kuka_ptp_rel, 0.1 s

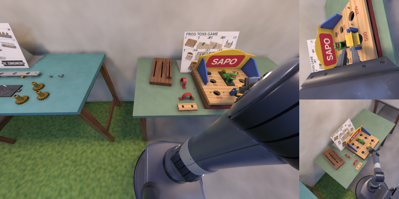R joints 55 7 106 44 21 7, 383 -360 168, 64 -47 -61, -72 -8 -69, 17. Torso joints 304. Base. Head 0 53. Camera 14 153 561, 60 0 -80, 0 -100 0

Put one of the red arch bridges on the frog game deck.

PTP_REL {A1 -2.92, A2 -1.28, A3 0.68, A4 -0.48, A5 0.25, A6 -3.15}
GRIP(19.9)
